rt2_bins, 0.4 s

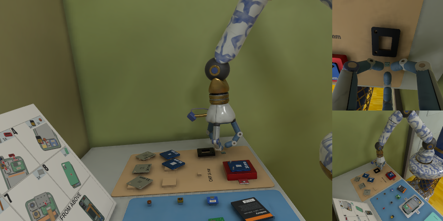R 443 -176 820, 0 1 -100, -30 -95 -1, 17, tips 0 -18 132, 14 8 132, -14 8 132. Camera 442 579 1126, 22 -95 -21, -97 -20 -11

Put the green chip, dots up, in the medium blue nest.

0 127 128 124 127 128 126 220 128 128 128 128 128 128 128 128 128
